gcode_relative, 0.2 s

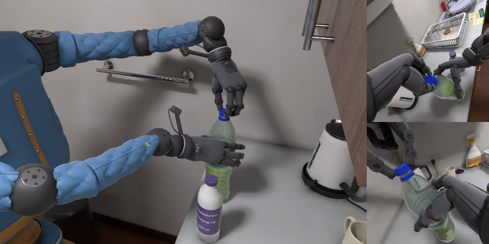R 574 301 210, 16 84 -51, 98 -19 0, 96, tips 17 -13 122, 29 106 123, 6 107 125, -18 107 121. L 572 310 327, 0 0 -100, -76 65 0, 22, tips 17 -27 124, 25 -66 125, 6 -66 124, -14 -43 56. Camera 683 -384 717, -27 81 -53, 95 32 0

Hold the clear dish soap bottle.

T2 G91 G1 X-0.1 Y-0.3 Z1.1 A0.0 B0.0 C0.0 S7.7
